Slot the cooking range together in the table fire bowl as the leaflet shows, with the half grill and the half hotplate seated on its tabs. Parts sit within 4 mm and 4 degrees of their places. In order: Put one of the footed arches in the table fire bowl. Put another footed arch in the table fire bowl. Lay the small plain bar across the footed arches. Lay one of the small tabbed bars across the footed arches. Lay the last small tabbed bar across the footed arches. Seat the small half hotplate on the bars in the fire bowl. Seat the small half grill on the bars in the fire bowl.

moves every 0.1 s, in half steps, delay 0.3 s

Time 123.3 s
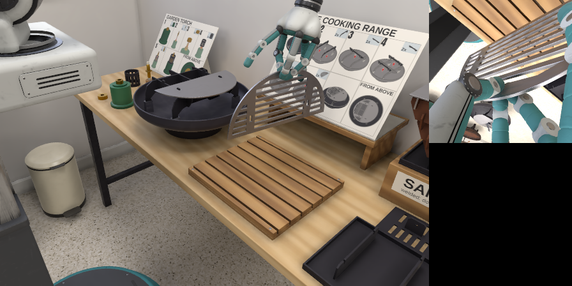C532 R544569440473593476550492414001t500493645i589471645m506507647r495507647l411471645e475463427

R493476495497464505500
R492478497496464504500
R492480497496464504500
R492480497497468503500
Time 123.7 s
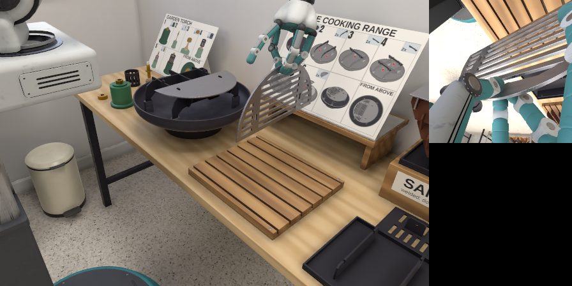C532 R543566439478592467573493432001t500493645i589471645m506507647r495507647l411471645e472460428

R493482495499472501500
R495486497500482500500
Rm484481482r515480482
R499494499
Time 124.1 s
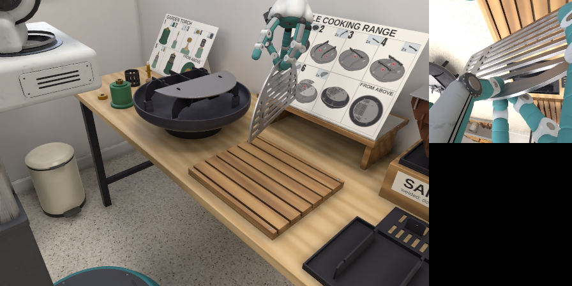C532 R541563439485591460588493452001t500493645i589471645m506507647r495507647l411471645e468457429

hold
hold
hold
hold
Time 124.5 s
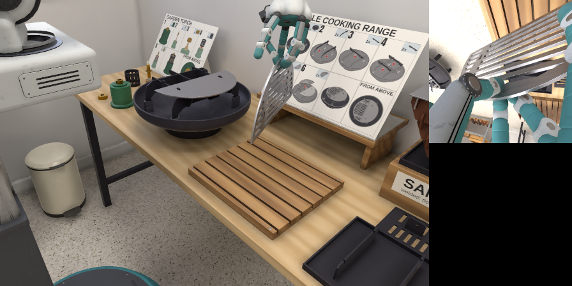C532 R541562438488590459590493457001t500494645i589471645m506507647r495507647l411471645e466456429

R497496500
R497498500
hold
hold
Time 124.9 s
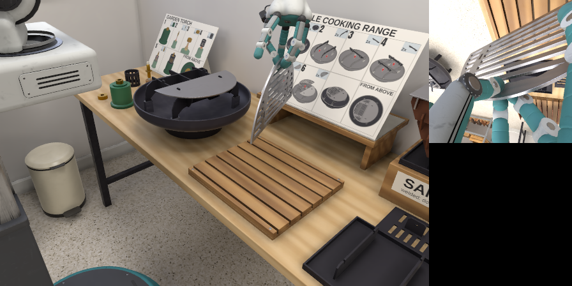C532 R541562438488590459590493457001t500494645i589471645m506507647r495507647l411471645e466456429

hold
B500502500
B500510500
B500523500
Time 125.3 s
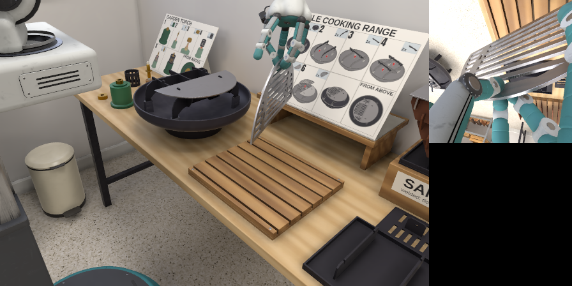C532 R541563438487590459590493457001t500494645i589471645m506507647r495507647l411471645e467456429

B499537499
B499549499
B499556500
B500558500
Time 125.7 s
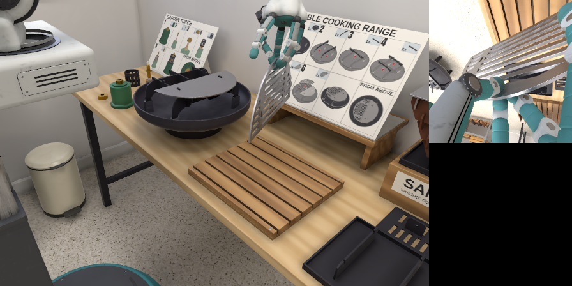C532 R538563442487591460590494457001t500493645i589471645m506507647r495507647l411471645e464456433

B500555499
B499549499
B499540500
B500528500
